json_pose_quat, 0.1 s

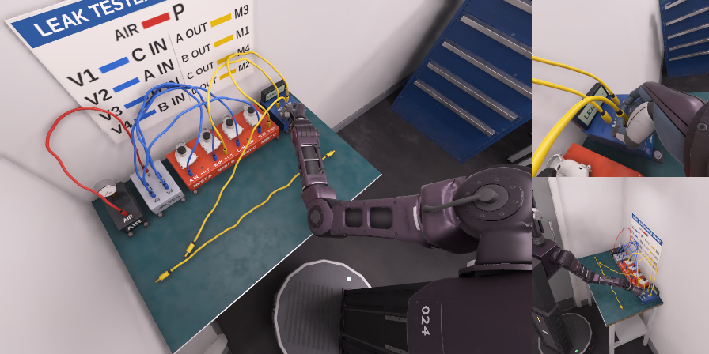R 382 -621 869, 75 -47 -47, -58 -81 -10, 0, tips 13 30 88, 15 49 91, 6 36 55, -8 33 50, -17 31 46. Base. Camera 353 -13 1525, 5 -45 -89, -98 -19 4
{"arm": {"position": [0.382, -0.621, 0.869], "rotation": [0.117, 0.808, -0.284, 0.502], "gripper": 0.000, "thumb": [0.013, 0.030, 0.088], "index": [0.015, 0.049, 0.091], "middle": [0.006, 0.036, 0.055], "ring": [-0.008, 0.033, 0.050], "little": [-0.017, 0.031, 0.046]}, "base": [0.000, 0.000, 0.000]}

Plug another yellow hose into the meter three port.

{"arm": {"position": [0.382, -0.621, 0.865], "rotation": [0.122, 0.811, -0.281, 0.498], "thumb": [0.017, 0.048, 0.077], "index": [0.020, 0.030, 0.077], "middle": [0.006, 0.036, 0.056], "little": [-0.017, 0.031, 0.047]}}
